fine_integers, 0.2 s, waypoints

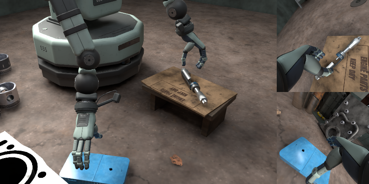R 525 -464 82, 20 1 -98, 49 -87 9, 81, tips 12 -29 92, 18 107 93, 3 107 94, -10 105 93. L 571 -14 207, 2 -32 -95, -71 -67 21, 47, tips 13 -9 104, 17 -69 105, 3 -69 105, -10 -69 103. Camera 970 -806 624, -54 66 -53, 77 64 0
52533,-46432,8160,29760,8018,3091,8060,1229,-2850,9167,1767,10747,9286,324,10716,9379,-1040,10469,9303,57132,-1436,20674,26278,-10913,1996,4670,1296,-944,10431,1738,-6855,10490,343,-6894,10523,-999,-6863,10253

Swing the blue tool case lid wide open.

52536,-46429,8158,29760,8018,3091,8060,1298,-3128,8916,1774,10982,8973,331,11004,9135,-1038,11072,8846,57134,-1438,20671,26279,-10914,1995,4654,1306,-965,10431,1734,-6861,10486,365,-6966,10511,-995,-6883,10255
